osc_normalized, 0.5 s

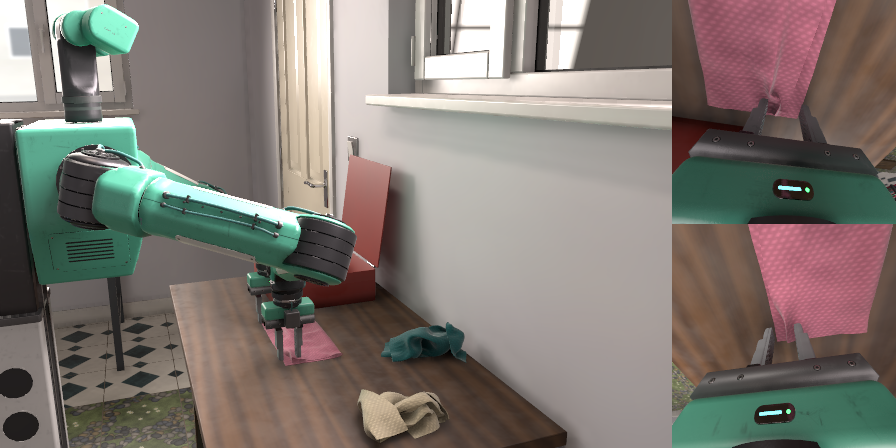R 437 -108 21, 0 0 -100, 100 0 0, 30. L 451 125 18, 0 0 -100, -100 -1 0, 47. Base. Camera 130 -1332 618, 32 92 -23, 94 -33 -2

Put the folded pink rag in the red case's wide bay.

[0.054, -0.035, 0.239, 0.006, 0.030, 0.341, 0.30, -0.045, -0.091, 0.247, -0.021, -0.068, 0.346, 0.15, 0.000, 0.000, 0.000]
